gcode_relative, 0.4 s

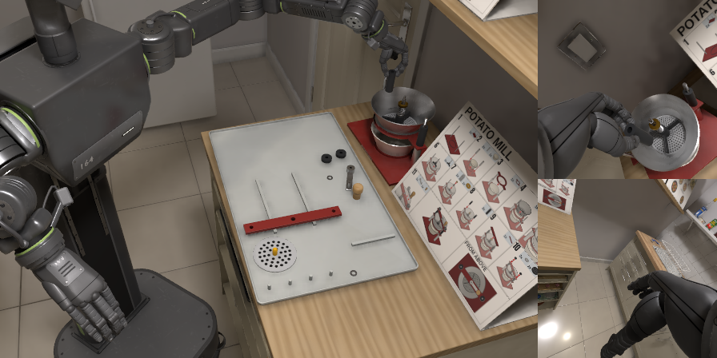R 401 -299 318, 0 0 -100, 100 0 0, 81, tips 13 -10 103, 18 89 104, 3 90 105, -11 90 102, -24 88 86. L 481 622 249, 3 1 -100, -68 -73 -3, 12, tips 13 -27 104, 20 -53 105, 6 -51 104, -8 -35 47, -18 -34 43. Base. Camera 848 -521 1012, -38 60 -70, 84 54 0

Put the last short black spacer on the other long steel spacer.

T1 G91 G1 X0.0 Y0.3 Z0.1
T2 G91 G1 X-30.0 Y62.0 Z-0.8 A-0.1 B-0.3 C3.6 S0.0
T2 M100 (little) -0.5 -1.3 -0.6
